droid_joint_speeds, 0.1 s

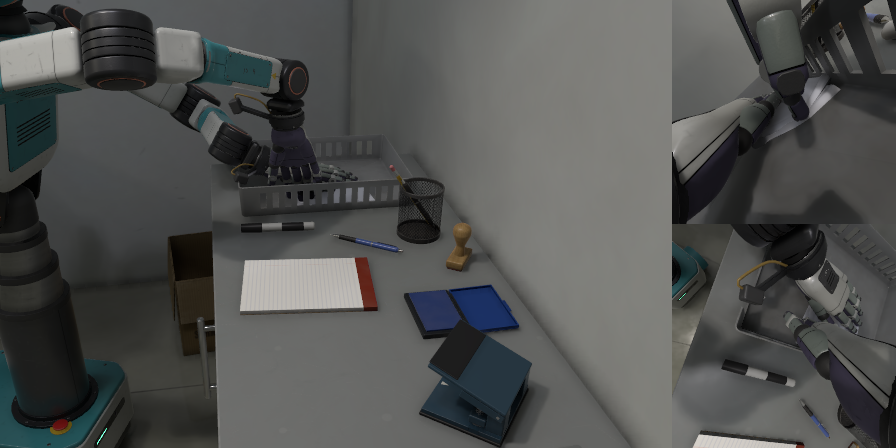R joints 116 10 -118 78 107 -68 -27, 582 -13 816, 5 -60 -80, 7 80 -60, 26, tips 56 104 74, 27 140 92, 5 150 96, -17 141 93, -40 120 81. L joints 52 39 -63 111 -3 -80 77, 612 141 725, 37 8 -92, -90 -20 -38, 26, tips 56 -104 74, 27 -141 91, 4 -150 97, -18 -141 93, -39 -121 80. Torso joints 253. Camera 838 -1098 1349, -13 88 -47, 99 15 1

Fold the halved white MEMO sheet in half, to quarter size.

[0.00, 0.03, 0.00, 0.01, 0.00, 0.01, -0.02, 0.72, 0.000, 0.000, 0.000, 0.000, 0.000, 0.000, 0.000, 0.000, 0.000, 0.000, 0.000, 0.000, 0.000, 0.000, 0.000, 0.63, 0.14, -0.80, -0.02, 0.23, -0.01, 0.55, 0.72, 0.000, 0.000, 0.000, 0.000, 0.000, 0.000, 0.000, 0.000, 0.000, 0.000, 0.000, 0.000, 0.000, 0.000, 0.000, 0.000]
